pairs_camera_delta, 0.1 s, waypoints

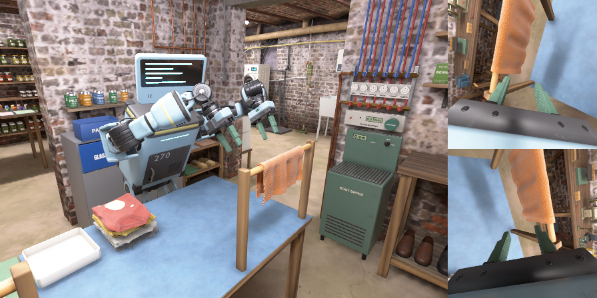R 33 -12 903, 52 85 -3, 57 -37 -73, 50. L 188 -63 1053, 31 92 -24, -61 38 70, 50. Base. Camera 1478, 1 -95 -32

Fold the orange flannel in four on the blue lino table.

R: position x=+27 y=+3 z=-33 rotation rx=-0.4 ry=+0.1 rz=-0.5 | L: position x=+32 y=+1 z=-27 rotation rx=-0.5 ry=+0.2 rz=-0.5 | base forward=+0 left=+0 turn_left=+0.0
